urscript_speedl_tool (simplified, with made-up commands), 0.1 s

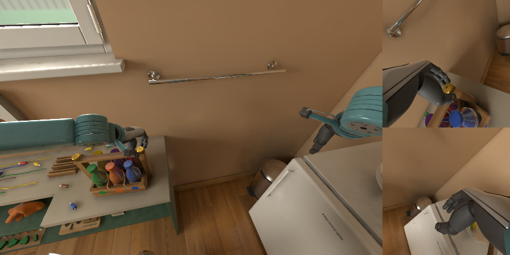R 392 352 290, 0 100 0, 74 0 67, 40, tips 15 20 124, 21 74 126, 4 74 125. L -195 444 344, 0 100 -1, -29 -1 -96, 31, tips 15 -24 124, 21 -69 125, 4 -70 125. Base. Camera 644, 0 69 73, 100 0 0

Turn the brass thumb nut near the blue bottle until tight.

right: speedl(in_tool([0.000, 0.000, 0.000, 0.00, 0.00, 0.00]), a=5)
right: rq_move(149)
right: set_thumb([0.000, 0.000, 0.000])
right: set_index([0.000, 0.000, 0.000])
right: set_middle([0.000, 0.000, 0.000])
left: speedl(in_tool([0.001, -0.005, -0.003, 0.03, 0.01, -2.11]), a=5)
left: rq_move(173)
left: set_thumb([0.000, 0.000, 0.000])
left: set_index([0.000, 0.000, 0.000])
left: set_middle([0.000, 0.000, 0.000])
set_base([0.000, 0.000, 0.00])
